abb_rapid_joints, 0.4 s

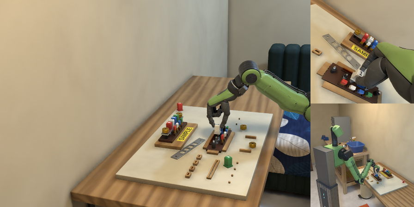R joints 11 15 117 -94 26, 506 -257 912, 0 2 -100, 91 -42 -1, 6, tips 15 32 125, 15 61 125, 7 44 68, -10 41 60. Torso joints 729. Base. Camera 729 1080 1491, 0 -94 -34, -100 2 -5
MoveAbsJ [10.9,14.9,116.7,-93.9,26.5], vmax, fine, tool0;
g_MoveTo 5.7;
Set_thumb [15.4,32.0,124.7];
Set_index [15.4,61.4,125.4];
Set_middle [6.7,44.1,68.0];
Set_ring [-9.7,41.3,60.2];
Set_torso [729.4];
Set_base [0.0,0.0,0.0];

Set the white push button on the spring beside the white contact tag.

MoveAbsJ [11.4,14.8,116.2,-94.9,25.3], vmax, fine, tool0;
g_MoveTo 0.0;
Set_thumb [15.5,37.1,123.5];
Set_index [15.7,56.8,124.1];
Set_middle [6.6,44.0,67.8];
Set_ring [-9.6,41.3,60.2];
